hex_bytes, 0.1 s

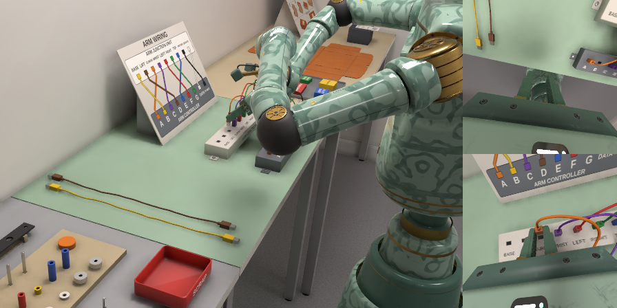R 51 645 1524, -66 71 26, 36 0 93, 15. L 127 550 1220, 1 100 -1, 37 1 93, 27. Base. Camera 729, 3 45 89, 100 -7 0

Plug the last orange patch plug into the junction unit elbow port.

7ED7ED802800800800FFF800800800800800800C18800800800
